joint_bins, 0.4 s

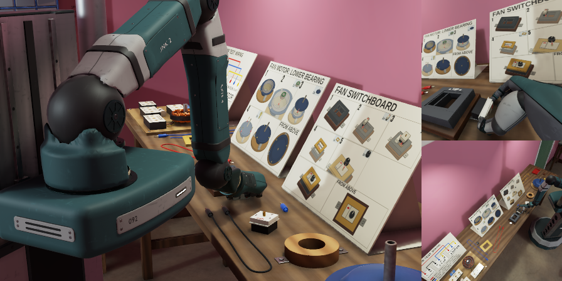R joints -88 56 120 -56 63, 45 566 15, -52 57 -64, 74 67 0, 28, tips 15 17 124, 15 74 126, 6 44 74. Torso joints 628. Base. Camera 642 -676 509, -47 85 -25, 88 48 -3

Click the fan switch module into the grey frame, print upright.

128 128 128 128 128 29 129 137 126 129 120 126 128 128 126 128 128 128 128
